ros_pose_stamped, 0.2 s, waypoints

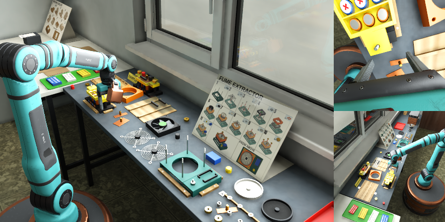R 398 371 55, 0 0 -100, 97 23 0, 90. Base. Camera 180 -1197 894, 27 83 -49, 95 -32 -2
pose: {position: {x: 0.3978, y: 0.3706, z: 0.0547}, orientation: {x: 0.622, y: 0.783, z: 0.001, w: 0.000}}
gripper: {position: 0.0898}
base: {forward: 0.0000, left: 0.0000, turn_left: 0.000}

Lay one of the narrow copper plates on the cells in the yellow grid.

pose: {position: {x: 0.4019, y: 0.3664, z: 0.0554}, orientation: {x: 0.622, y: 0.783, z: 0.001, w: 0.001}}
gripper: {position: 0.0498}
base: {forward: -0.0001, left: 0.0001, turn_left: 0.000}
